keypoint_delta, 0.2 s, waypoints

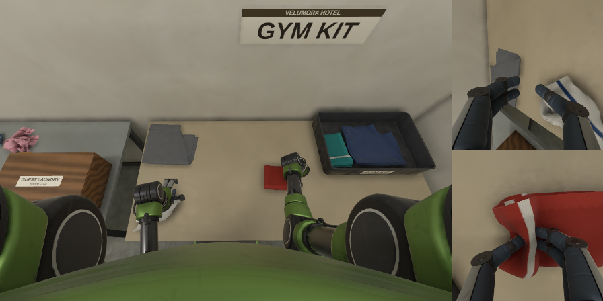R 357 1002 325, 0 100 1, -100 0 0, 13, tips 0 -12 143, 12 18 145, -12 18 145. L -235 846 229, 7 79 61, 1 61 -79, 25, tips 0 21 145, 12 -20 146, -12 -20 146. Base. Head 0 64. Camera 1028, 0 90 44, 100 0 0

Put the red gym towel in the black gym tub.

R500500500486499499512499499t500526485i500479491m500477490 L500500500500497504500503497t500500500i500500500m500499500
